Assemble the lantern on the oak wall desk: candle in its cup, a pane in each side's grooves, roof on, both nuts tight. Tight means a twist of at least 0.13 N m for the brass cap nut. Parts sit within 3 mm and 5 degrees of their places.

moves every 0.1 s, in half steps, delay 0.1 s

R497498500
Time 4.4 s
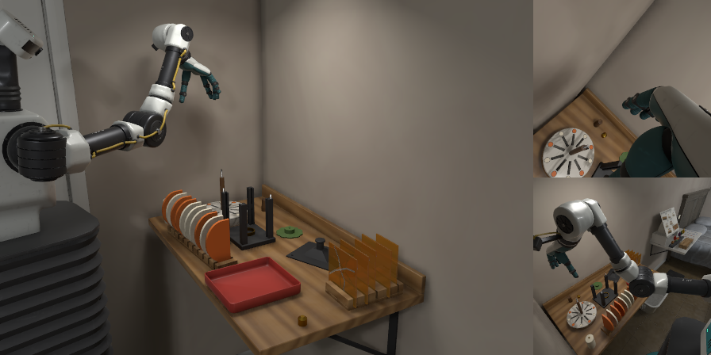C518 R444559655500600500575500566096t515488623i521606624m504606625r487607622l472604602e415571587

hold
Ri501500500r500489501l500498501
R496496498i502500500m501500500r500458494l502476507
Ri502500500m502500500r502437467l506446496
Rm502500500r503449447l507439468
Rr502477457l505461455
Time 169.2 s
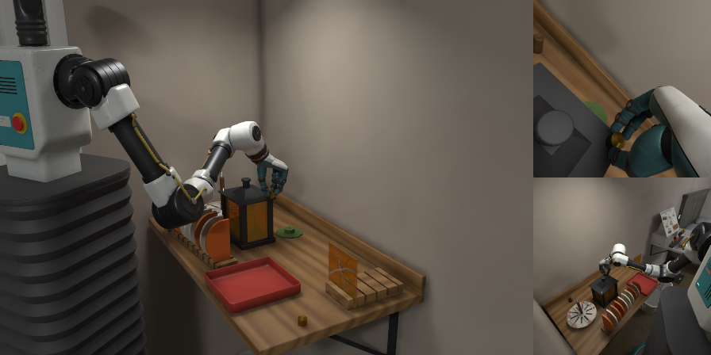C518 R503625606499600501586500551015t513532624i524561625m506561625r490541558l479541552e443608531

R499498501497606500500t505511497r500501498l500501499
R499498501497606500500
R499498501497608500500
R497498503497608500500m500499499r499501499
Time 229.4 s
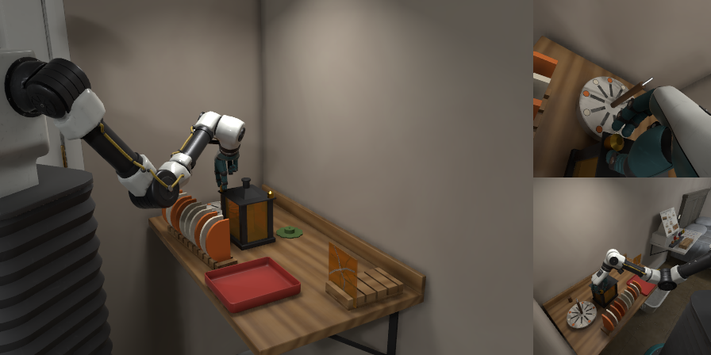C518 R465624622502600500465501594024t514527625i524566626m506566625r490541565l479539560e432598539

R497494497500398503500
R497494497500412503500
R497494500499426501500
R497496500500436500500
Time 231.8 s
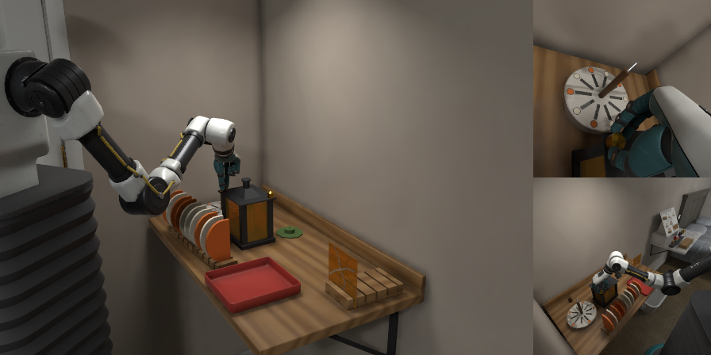C518 R465625622499600500513501599015t514532624i524561626m506562625r491540559l479539553e423603536

R497496500499608499500r499501498l500501499
R497496500497606497500
R499496499497604497500
R499496499496606498500r500502499l500501499
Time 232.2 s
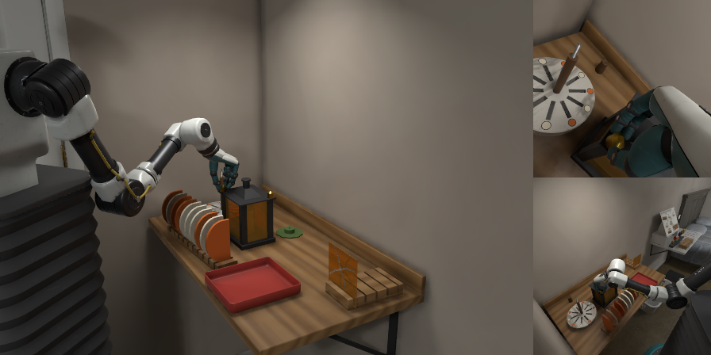C518 R465625622499600500584501555015t515532624i524561626m506562625r490541556l478541552e404603546

R497496500497604500500
R497496500499606499500
R499496499499606499500
R499496499499604499500
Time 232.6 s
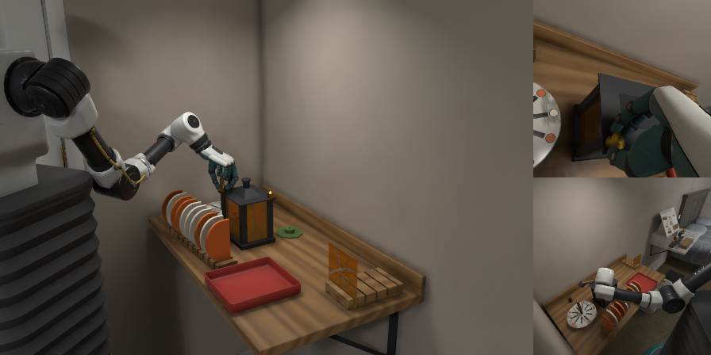C518 R465625622499600500600501492015t515531624i524561626m506561625r490543556l478542551e403596556

R499496499500600500500
R497496497500592500500
R497494497500558500500
R497494497500522500500
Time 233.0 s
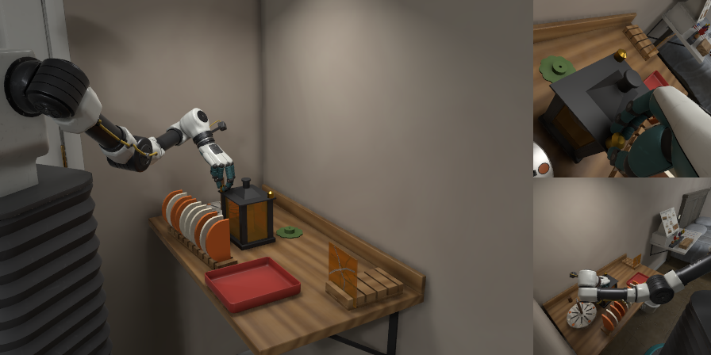C518 R465625622500600500570500428015t515531624i524561626m506561625r490543556l478542551e410581570

R497496497500504500500
hold
hold
R497496497
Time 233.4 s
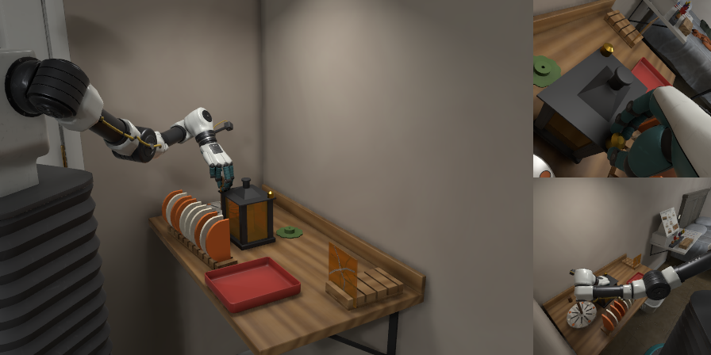C518 R465625622500600500562500422015t515531624i524561626m506561625r490543556l478542551e411578571

R497494497500494500500t501506499i500497499m500499500
R497490497500482500500t500501500i500500501m500499500
R497490497500458500500t500498500i500502500m500502500
R496494498501426501500t500497500i500504500m500504500
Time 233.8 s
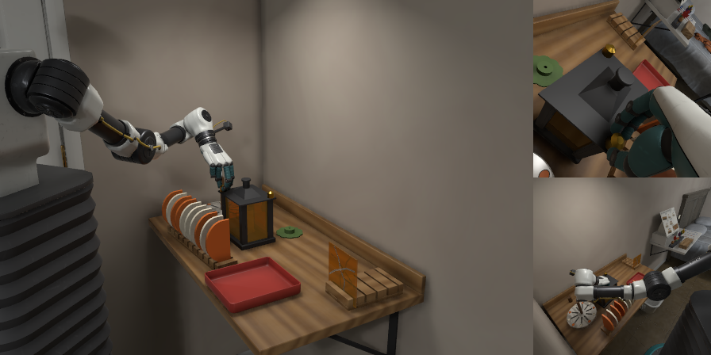C518 R465625622500600500566500425017t515530625i524561626m506561625r490543556l478542551e410579570

R496496498501404501500i500503499
R497496500501394499500t500499500m500502500
R497498500500388497500i500502500m500501500r500499502l500500502
R499498499500388497500m500501500r500498506l500499504
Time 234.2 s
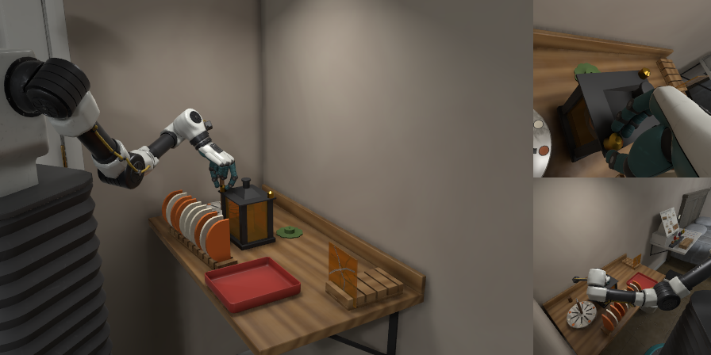C518 R465624622499600500599501488023t515527624i524565625m506565625r490543556l478542551e403597555

R499498499500386500500i500501500r500498504
R499496499500386500500r500497504l501498505
R497496500500384500500r500498504
R497496500501384501500l500500502
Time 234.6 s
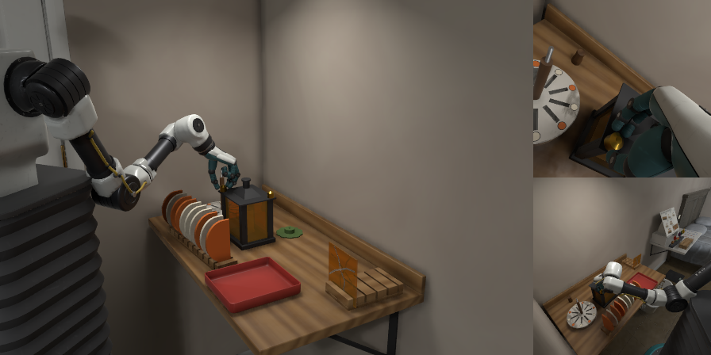C518 R465624622500600499583501555024t515527624i524566626m506566625r490540561l478540555e405603546

R497498500501386501500l500500502
R497498500501386501500r500501502
R496496498501386501500l501499502
R496494498500386503500
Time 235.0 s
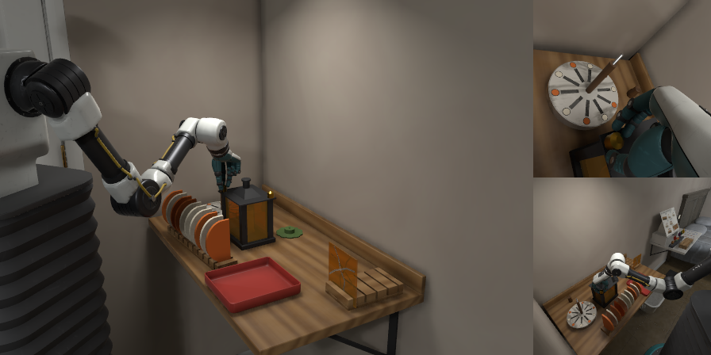C518 R465625622501600499506501600024t515527624i524566625m506566625r490540565l478540559e426602537

R497496500500386503500
R499496499500386503500
R499494499500404503500
R496492498500446503500
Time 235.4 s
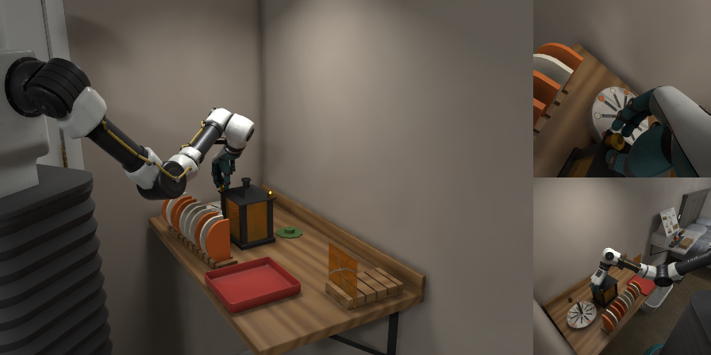C518 R465625622502600500438501579024t515527624i524566625m506566625r490540566l479539560e436593543

R496494498500482503500
hold
hold
hold
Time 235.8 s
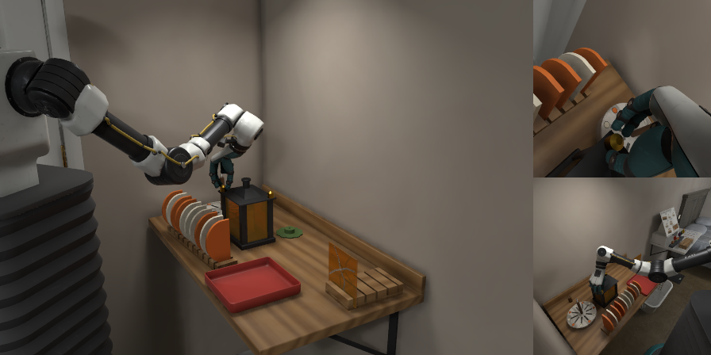C518 R465624622500600500421500562024t515527624i524566625m506566625r490540566l479539560e438587549

hold
hold
R497498500
hold
